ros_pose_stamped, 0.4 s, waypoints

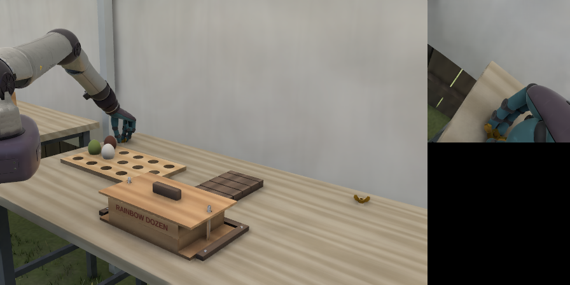R 457 649 15, 0 0 -100, 86 51 0, 10, tips 14 33 125, 24 57 126, 6 58 126, -10 40 66, -22 39 59. Base. Camera 153 -1003 515, 37 88 -29, 93 -37 3
pose: {position: {x: 0.4566, y: 0.6487, z: 0.0153}, orientation: {x: 0.494, y: 0.870, z: -0.002, w: 0.000}}
gripper: {position: 0.0096}
thumb: {thumb_x: 0.0143, thumb_y: 0.0328, thumb_z: 0.1251}
index: {index_x: 0.0238, index_y: 0.0565, index_z: 0.1259}
middle: {middle_x: 0.0058, middle_y: 0.0583, middle_z: 0.1258}
ring: {ring_x: -0.0099, ring_y: 0.0403, ring_z: 0.0660}
little: {little_x: -0.0216, little_y: 0.0395, little_z: 0.0591}
base: {forward: 0.0000, left: 0.0000, turn_left: 0.000}

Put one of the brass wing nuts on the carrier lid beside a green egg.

pose: {position: {x: 0.4529, y: 0.6220, z: 0.0405}, orientation: {x: 0.491, y: 0.871, z: -0.005, w: 0.005}}
gripper: {position: 0.0000}
thumb: {thumb_x: 0.0163, thumb_y: 0.0478, thumb_z: 0.1201}
index: {index_x: 0.0228, index_y: 0.0485, index_z: 0.1229}
middle: {middle_x: 0.0059, middle_y: 0.0518, middle_z: 0.1226}
ring: {ring_x: -0.0099, ring_y: 0.0403, ring_z: 0.0609}
little: {little_x: -0.0205, little_y: 0.0395, little_z: 0.0558}
base: {forward: -0.0010, left: 0.0003, turn_left: 0.000}
